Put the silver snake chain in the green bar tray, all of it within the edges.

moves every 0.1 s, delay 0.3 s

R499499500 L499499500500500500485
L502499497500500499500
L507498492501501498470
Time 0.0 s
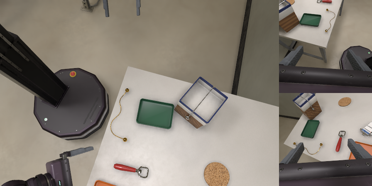C572 R461671241573561529518524405110e345628256 L479670379505566425401512504110e443559461

L515495484501502497500
L524494475502502496467
L531493469503503494500
L534492467503504493481
L534491465503504493500
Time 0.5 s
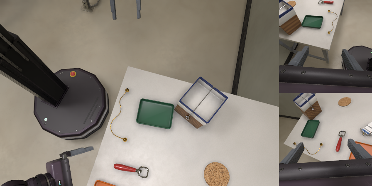C572 R461670241573562529518524405110e345628256 L486669372506567426401516507069e443567461

L534491465503503493484
L534491465503504493500
L534491464503504494500
L534492464503503494500
L535492465503503493500
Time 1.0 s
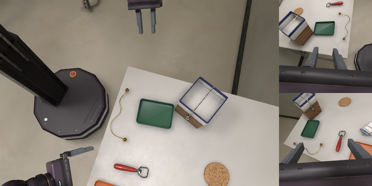C572 R462670241573562529518524405110e345628256 L504665355509570429405527514034e445589455

L535491466502504493500
L534491465502504493500
L534492465503503493500
L534493465503503493500e531486459
L534492465503503493500e533473460
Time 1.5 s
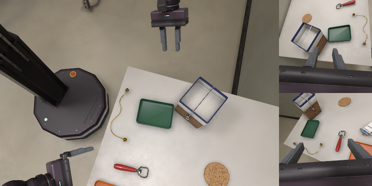C572 R462670241573562529518524405110e345628256 L524661334513571431410538523034e459602435

L536492466503503493500e529471455
L534493467502503493500e524473451
L532494469502503493500e518474448
L525496476502502495500e511479452
L516499485501501496500
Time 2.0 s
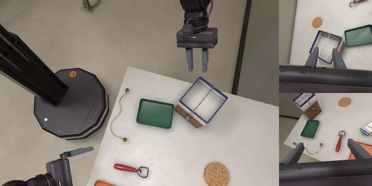C572 R462670241573562529518524405110e345628256 L544657314517573434417547531034e475593411

L507501494
hold
R499499502 L498499503500500500500
L498500502
hold
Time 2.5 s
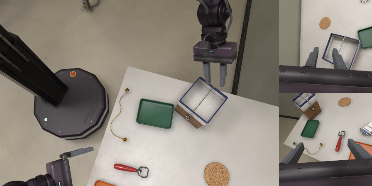C572 R461671241573561529518524405110e345628256 L555656304520574435422552535034e481585392

hold
R499501500 L498501501
R499507501e503508499 L497507501e500507496
R499514502e503517499 L497514502e500515496
R499520502e503521499 L499520502e500520495
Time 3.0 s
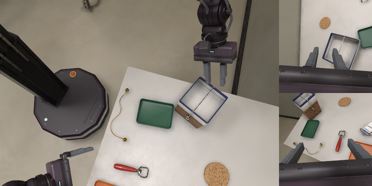C572 R461671241573562529518524405110e345628256 L555657304520574435422552535034e481585391

R500524501e503521499 L499524501e499522492
R499524500e503521499 L498524500e499523492
R499522500e503521499 L498521501e499522494
R499520501e503521499 L499518502e500520495
R499519502e503521499 L499519502e500520495
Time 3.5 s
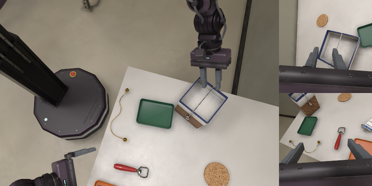C572 R462683241573561529518524405110e345638256 L555669304520574435422552535034e480596391

R499519501e503521499 L498519501e500521495
R499519501e503521499 L498519501e500521495
R499519501e503521499 L499520502e500521495
R499517501e503521498 L499517501e500520496
R499511501e503517498 L498510501e500516497
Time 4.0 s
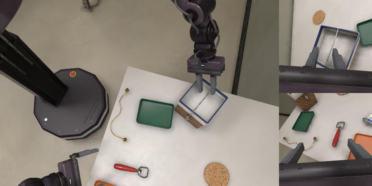C572 R461694241573562529518524405110e345650256 L555681304520574435422552535034e480607391

Le500507497
hold
hold
L498501501
hold
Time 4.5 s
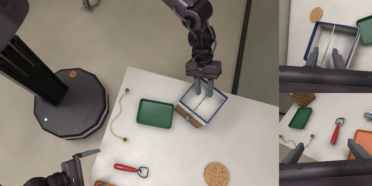C572 R461700241573562529518524405110e345657256 L555685304520574435422552535034e481614392

L499501501
L500504500
L501508498
L503512497
L503513496
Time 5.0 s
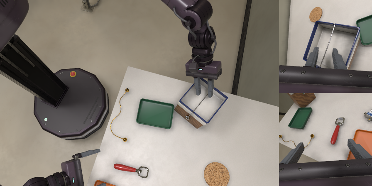C572 R461700241573562529518524405110e345657256 L555686304520574435422552535034e481614391

L502511497e496500475
L501507498e496500481
L500501500
hold
hold
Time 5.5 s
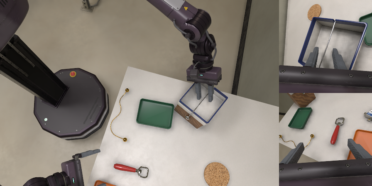C572 R461700241573561529518524405110e345657256 L557693301520574435422552535034e479615380

L497499502500500500466
hold
hold
L498499502
hold
hold
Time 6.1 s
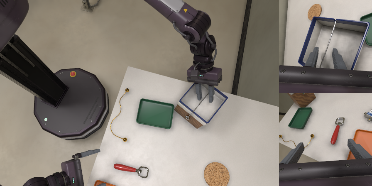C572 R461700241573562529518524405110e345657256 L558693301520574435422552535034e479615380

hold
hold
L497497502
L497491502
L498483502e505489509
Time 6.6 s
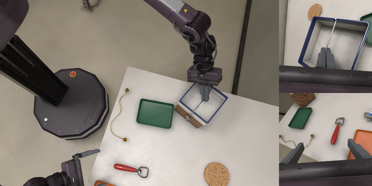C572 R461700241573562529518524405110e345657256 L558693301520574435422552535001e479615379

L498470502e507481515
L497461502e507475516
L497456501e506473512
L498455501e503475508
L498454501
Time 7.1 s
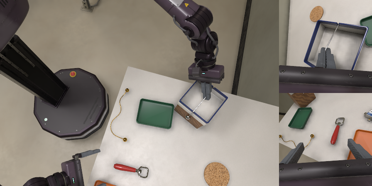C572 R461700241573561529518524405110e345657256 L558684302520574435422552535001e482606388

L496456501500499501500
L493458500499498502500
L487464498498496503500
L480476496497493504500
L473488494497491506500
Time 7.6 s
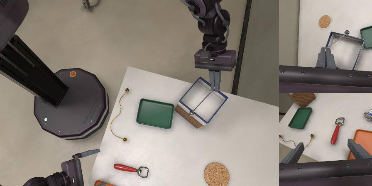C572 R461700241573562529518524405110e345657256 L557662302520574436421551534001e484595394

L465495491496490507500
L459498490496489507500
L456500489496489508500
L457500489496490508500
L462504491496490507500e498515506
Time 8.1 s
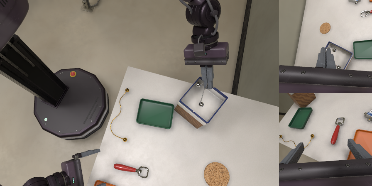C572 R461700241573561529518524405110e345657256 L545650298523572435413545520001e483593404

L469509493496489507500e499515501
L477521495496489507500
L484531496496489507500
L490540499496489508500
L495544500496490507500
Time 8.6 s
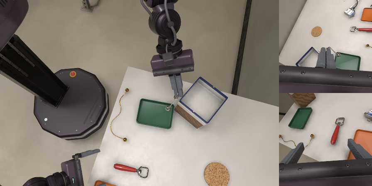C572 R461700241573561529518524405110e345657256 L522654292527571435405532495001e482601410

L498544501496491506500
L499539502497492505500
L499528502498495503500
L499517501499497502500
L499507501
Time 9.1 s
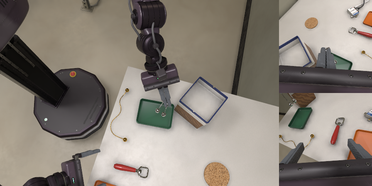C572 R461700241573562529518524405110e345657256 L519675291530570435405519476001e480611409

hold
hold
hold
hold
L499499502
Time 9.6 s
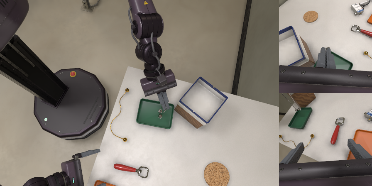C572 R461700241573562529518524405110e345657256 L519684291531570436406515471001e479616407

L499498502
hold
hold
hold
hold
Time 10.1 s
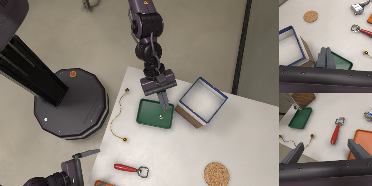C572 R461700241573562529518524405110e345657256 L519683291531570436405515471001e479616408

hold
hold
hold
hold
hold
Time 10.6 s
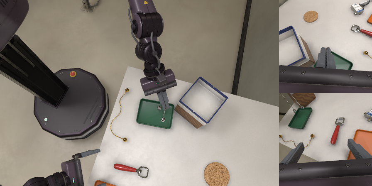C572 R461700241573562529518524405110e345657256 L519683291531570436406515471001e479616408

hold
hold
hold
hold
hold
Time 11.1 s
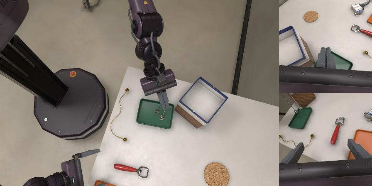C572 R461700241573562529518524405110e345657256 L519683291531570436406515471001e479616408

hold
hold
hold
hold
hold
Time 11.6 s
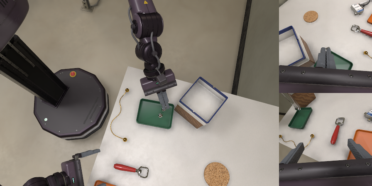C572 R461700241573562529518524405110e345657256 L519683291531570436405515471001e479616408

hold
hold
hold
hold
hold
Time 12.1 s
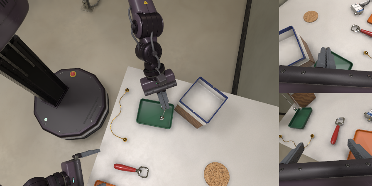C572 R461700241573562529518524405110e345657256 L519683291531570436406515471001e479616408

hold
hold
hold
hold
hold
